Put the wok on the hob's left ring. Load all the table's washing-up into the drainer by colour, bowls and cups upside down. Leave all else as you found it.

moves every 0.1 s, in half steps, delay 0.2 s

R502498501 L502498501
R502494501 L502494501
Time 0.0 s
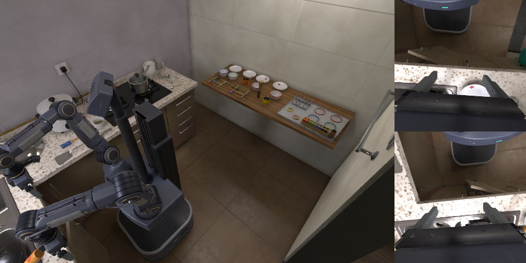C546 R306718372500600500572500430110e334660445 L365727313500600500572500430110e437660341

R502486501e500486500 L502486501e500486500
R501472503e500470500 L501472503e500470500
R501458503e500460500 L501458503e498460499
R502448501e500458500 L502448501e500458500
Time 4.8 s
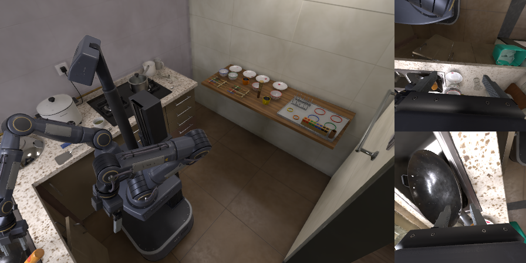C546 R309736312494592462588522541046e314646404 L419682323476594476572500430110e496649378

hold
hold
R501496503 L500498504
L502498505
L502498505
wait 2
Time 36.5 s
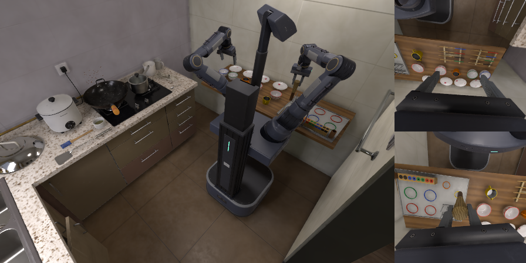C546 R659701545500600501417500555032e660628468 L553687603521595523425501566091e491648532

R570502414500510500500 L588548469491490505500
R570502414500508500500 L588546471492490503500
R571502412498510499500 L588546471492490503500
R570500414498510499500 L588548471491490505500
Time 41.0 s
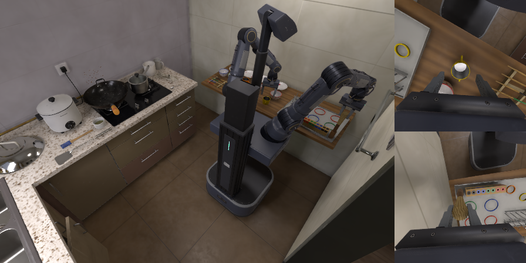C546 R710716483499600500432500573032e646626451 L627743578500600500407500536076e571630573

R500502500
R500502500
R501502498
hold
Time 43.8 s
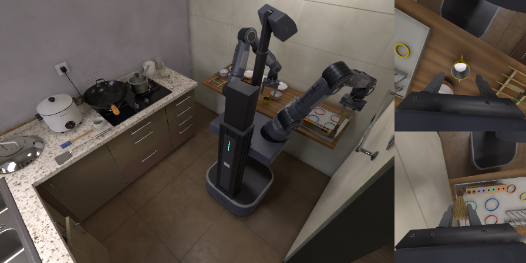C546 R711716483499600500432499573032e647626451 L627743578500600500407500536076e571630573

R496502498
R498504499501500498500
R500504500501500498500
R497504501501500498500
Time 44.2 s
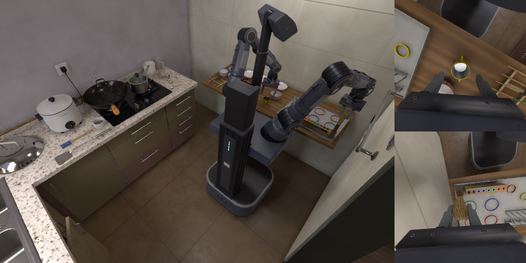C546 R711716483500600501432500573032e647626451 L627743578500600500407500536076e571630573

R497502501501500498500
R498502499501500498500
R498502499501500498500
R500504500
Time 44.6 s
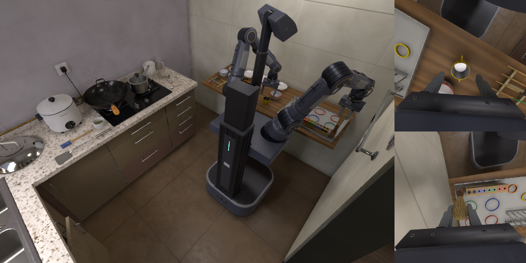C546 R711718484501600501432500573032e647626451 L627743578500600500407500536076e571630573

R500504500501500498500
R500504500500500496500
hold
R500502500
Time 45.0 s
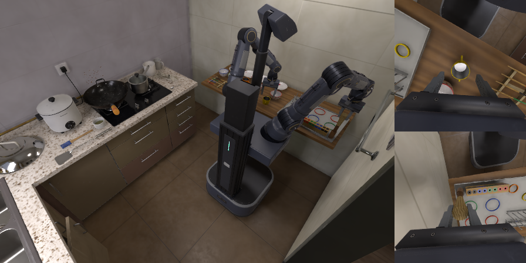C546 R711719484501600501432500573032e647626451 L627743578500600500407500536076e571630573

R501502498501500498500
R498504499500500500500
R498504499500500500500
hold
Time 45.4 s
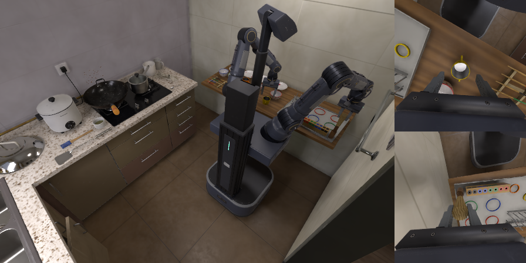C546 R711720484502600501432500573032e647626451 L627743578500600500407500536076e571630573

R496502498
R496504498
R498504499
R498504499
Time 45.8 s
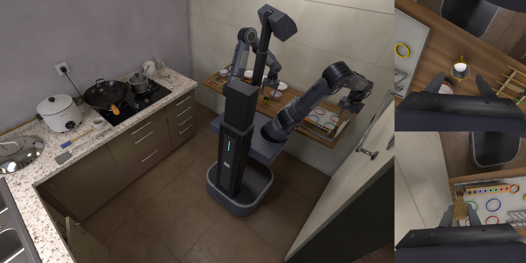C546 R711721484502600501432500573032e647626451 L627743578500600500407500536076e571630573

R498502499501500498500
R498502499
R500502500501500498500
R500504500
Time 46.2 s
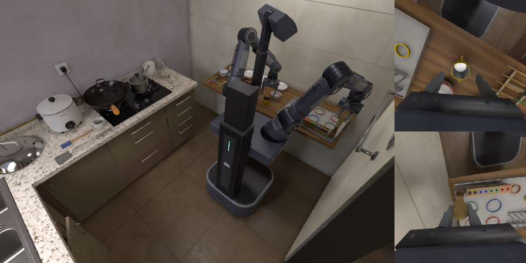C546 R711722484502600502432500573032e648626451 L627743578500600500407500536076e571630573

R500504500
R498504499
R498502499
R498502499
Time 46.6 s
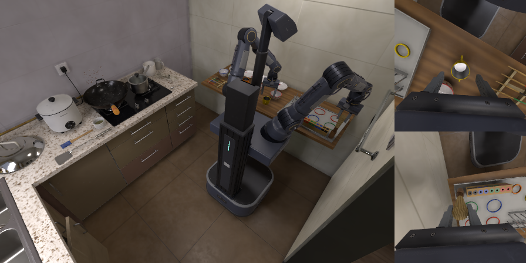C546 R711723484502600502432500573032e648626451 L627743578500600500407500536076e571630573

R498502499501500498500
R498504499
hold
R500502500
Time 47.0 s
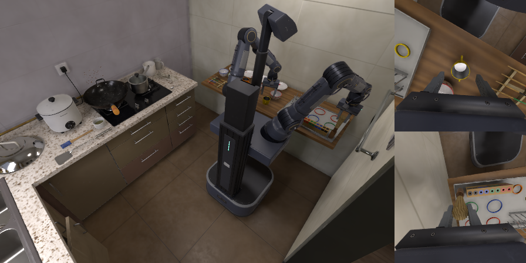C546 R711724484503600502432500573032e648626452 L627743578500600500407500536076e571630573

R500504500
R498504499
R498502499
R498502499
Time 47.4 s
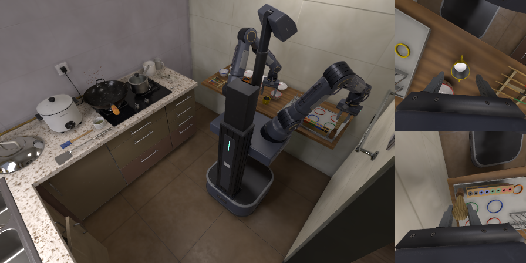C546 R711725484503600502432500573032e649626452 L627743578500600500407500536076e571630573

R498502499
R498502499
R499502502
R499504502501500498500
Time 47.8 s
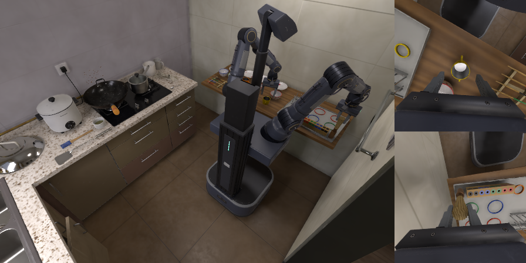C546 R711726484503600502432500573032e649626452 L627743578500600500407500536076e571630573

hold
R498502499
R498504499
R498504499
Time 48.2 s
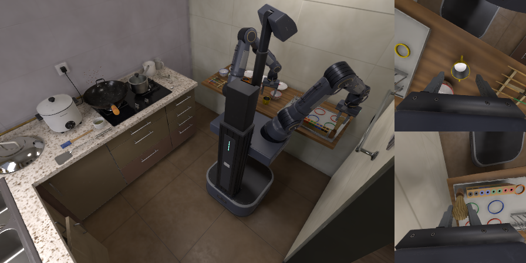C546 R711727484503600502432501573032e650626452 L627743578500600500407500536076e571630573

R498502499
R498502499
R500504500
R500504500
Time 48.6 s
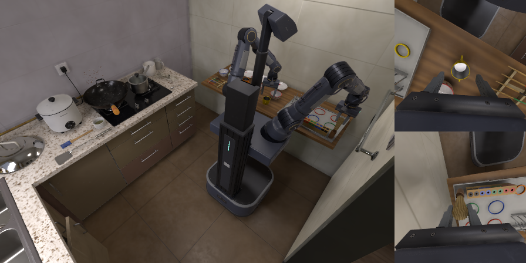C546 R711728484503600502432501573032e650627452 L627743578500600500407500536076e571630573

R498502499499500497500
R498502499
R498502499
R500504500
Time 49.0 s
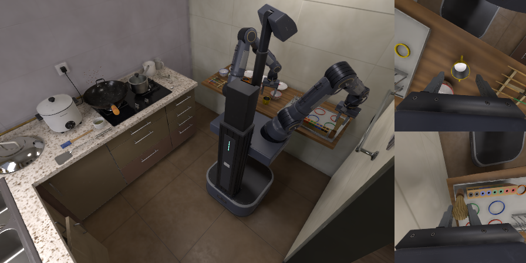C546 R711729484503600502432500573032e651627452 L627743578500600500407500536076e571630573

hold
R498504499
hold
R498506499502500501500
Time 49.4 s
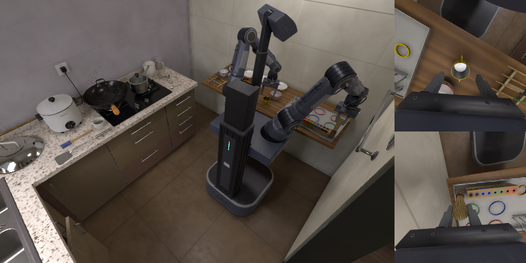C546 R711729484504600502432501573032e651627453 L627743578500600500407500536076e571630573

R498504499
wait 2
R498502499
R498498499
hold
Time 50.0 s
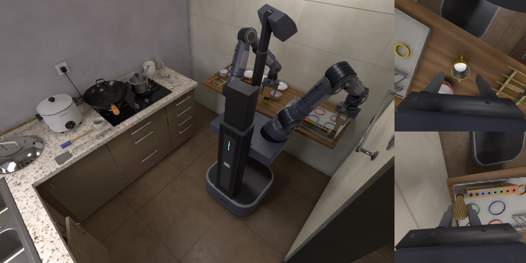C546 R711729484503600502432501573032e651627453 L627743578500600500407500536076e571630573

hold
hold
hold
L498516499
L498534499500502500500
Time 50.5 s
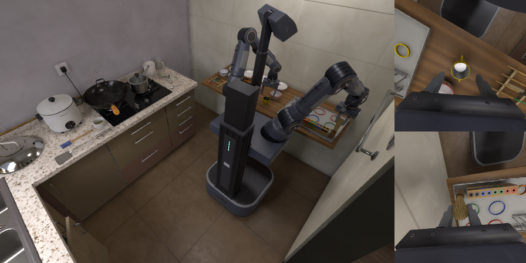C546 R711729484503600503432500573032e651627453 L627743578500600500407500536076e571630573

L496544500
L497542501
L497538501501502498500
L498530499
